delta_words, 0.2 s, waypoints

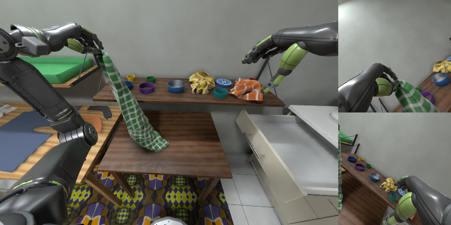R 232 114 297, -16 91 39, -13 -41 90, 90, tips 15 -6 124, 21 99 125, 4 99 125, -13 100 122, -28 98 106. L -259 96 448, 30 69 66, -29 72 -63, 0, tips 21 -55 120, 20 -69 125, 4 -43 122, -13 -54 121, -28 -56 109. Base. Head 10 40. Camera 1446, 0 65 76, 100 0 0

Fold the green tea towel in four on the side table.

R right 0 tipaway 0 open 1t501499500m500500500r500499500l500501500 L left 20 down 9 away 3 tipnear 1t498482489i500516496m501502498r500500500 B500500500 E501500
